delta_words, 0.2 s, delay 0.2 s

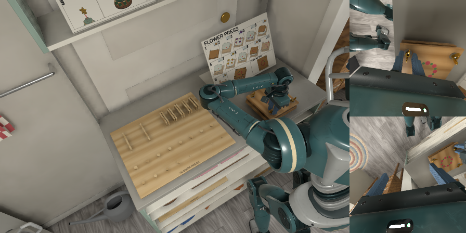R 643 658 696, 0 100 0, -99 0 -16, 110. L 353 902 693, 1 100 -1, -36 1 93, 22. Base. Camera 980, -10 79 61, 99 12 0

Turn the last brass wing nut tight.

R right 0 L up 1 ccw 43 open 19 B500500500
